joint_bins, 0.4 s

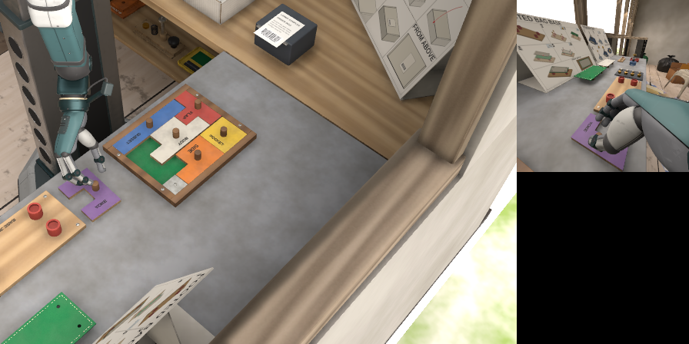R joints 40 80 120 -69 53, 413 -252 61, 60 12 -79, 18 -98 -2, 27, tips 15 26 125, 24 67 125, 6 68 125. Torso joints 878. Base. Camera 1255 -688 1311, -39 45 -80, 69 72 7

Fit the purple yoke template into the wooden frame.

128 137 120 127 128 70 128 128 128 128 128 128 128 128 128 128 128 128 128
